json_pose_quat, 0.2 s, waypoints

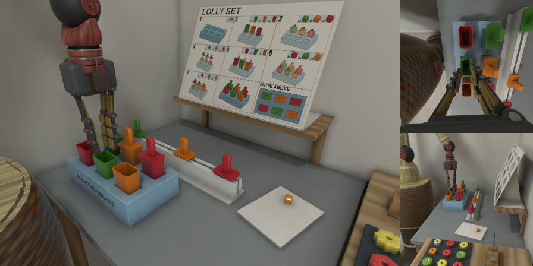R 349 28 145, 0 -1 -100, 100 -7 0, 24. Camera 74 -431 394, 75 51 -42, 57 -82 1
{"arm": {"position": [0.349, 0.028, 0.145], "rotation": [0.003, 0.731, 0.683, -0.001], "gripper": 0.024}}

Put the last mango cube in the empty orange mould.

{"arm": {"position": [0.360, 0.006, 0.179], "rotation": [0.004, 0.685, 0.729, -0.001], "gripper": 0.027}}
